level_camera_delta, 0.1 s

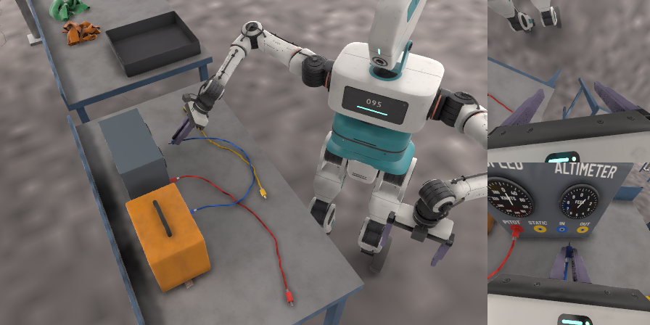R -322 1140 1127, -64 74 -21, -31 0 95, 15. L 409 1051 570, 0 100 0, 88 0 -48, 128. Base. Camera 2093, -4 75 66, 100 5 0

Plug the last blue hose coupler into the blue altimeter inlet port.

R484512477499486500485 L500500500 B500500500
